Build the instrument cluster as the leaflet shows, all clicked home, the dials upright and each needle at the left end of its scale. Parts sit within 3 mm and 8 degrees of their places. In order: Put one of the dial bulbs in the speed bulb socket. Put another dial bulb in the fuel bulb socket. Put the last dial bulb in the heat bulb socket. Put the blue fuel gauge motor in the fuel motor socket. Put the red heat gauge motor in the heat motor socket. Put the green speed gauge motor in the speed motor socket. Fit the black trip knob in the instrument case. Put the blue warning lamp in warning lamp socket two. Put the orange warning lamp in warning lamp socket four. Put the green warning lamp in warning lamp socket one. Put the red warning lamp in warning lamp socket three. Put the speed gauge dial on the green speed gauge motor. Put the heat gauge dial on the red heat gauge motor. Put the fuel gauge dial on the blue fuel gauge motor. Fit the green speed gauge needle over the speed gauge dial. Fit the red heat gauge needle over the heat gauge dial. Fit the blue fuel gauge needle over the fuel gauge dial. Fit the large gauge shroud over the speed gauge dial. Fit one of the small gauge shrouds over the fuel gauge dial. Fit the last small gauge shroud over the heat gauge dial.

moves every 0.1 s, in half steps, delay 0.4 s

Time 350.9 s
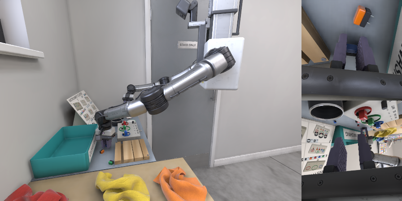C513 R448578530485571431598500478022e535533574 L436609427499600500402500518019e504533394

hold
L500500500500500500510
hold
hold
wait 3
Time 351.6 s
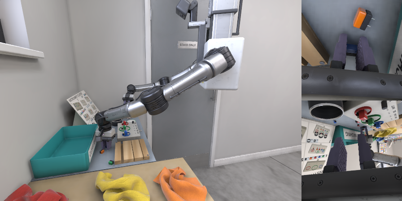C513 R448578530485571431598500478022e535533574 L435611427499600499402499518019e504534395

L500496500
L500490500
L501476504
L501460508
L503452518502500498500
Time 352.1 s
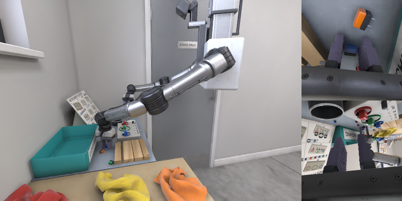C513 R448578530485571431598500478022e535533574 L435611427499600499402499518029e504534395

L504456526
L504472528
L505490517
hold
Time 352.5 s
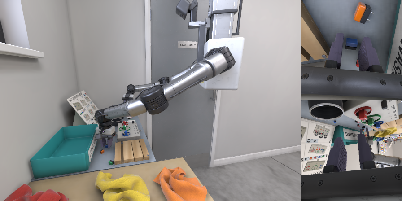C513 R448578530485571431598500478022e535533574 L436606428499600499402499518029e504532393

L500502502
hold
hold
hold
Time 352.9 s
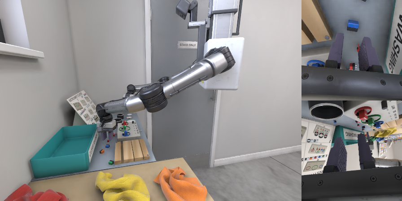C513 R448578530485571431598500478022e535533574 L436600433500600500402500518029e503530392

L501514504
L501530508
L503544510
L503548510
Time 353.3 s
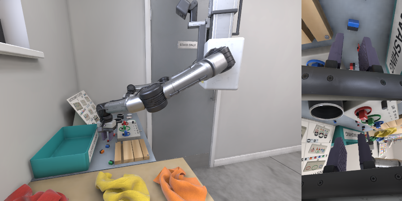C513 R448578530485571431598500478022e535533574 L436600433500600500402500518029e503530393

L501538504e499510520
L500524502500500500471
hold
hold
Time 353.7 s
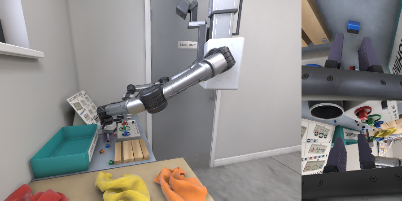C513 R448578530485571431598500478022e535533574 L437605434500600500402500518029e504533396

hold
hold
hold
hold
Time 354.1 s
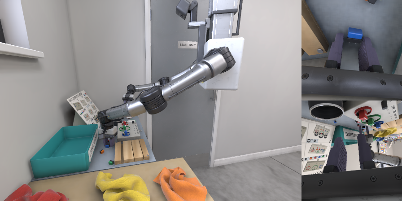C513 R448578530485571431598500478022e535533574 L437611435501600500402500518029e503534399

hold
hold
hold
L500492500
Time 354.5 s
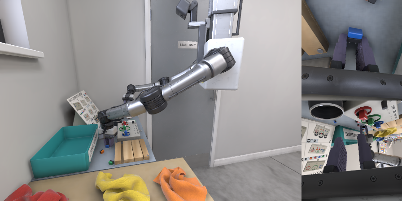C513 R448578530485571431598500478022e535533574 L437611435500600500402500518019e503534399

R500500498500498500506 L500482500500502502500
R504494485504492501500 L503468506503508504500
R507486467511482504500 L508458513505518507500
R513472437519466507500 L517454530511540517500
R517462412526450508500 L527456542516562526500
R522452393525436506500 L535460555518578536500
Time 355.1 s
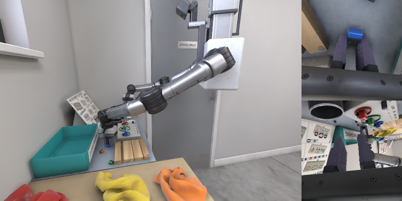C513 R448578530486571431598500479022e534533573 L437608435499600500402499519019e504533396

R524450391525430504500 L535462559515584542500e520490444
R525448387521428503500 L538462565511586547500e517488453
R524450391516428500500 L538462563506582552500e516490461
R525456397510434497500 L538462563501580557500
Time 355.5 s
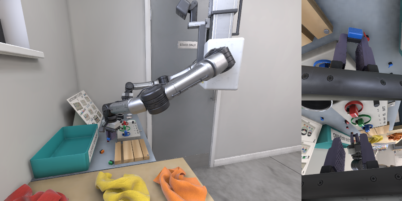C513 R450573519496578438600506501028e530529569 L440600441489599508411487543019e506531388

R523466412505444495500 L538460561497576561500
R521490436503462495500 L540460563494572564500
R518510461501480496500 L540458563490568568500
R513518482500492498500 L540458565485564571500
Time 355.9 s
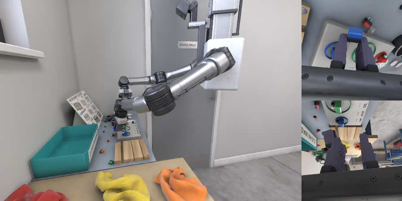C513 R456562494525587457583503555028e519516542 L448591455466589530467458585019e510529376

R507514493 L538458563483560573500
R502508498 L531458556482548568500e501512508
L521460545484536555500
L509468531491520534500
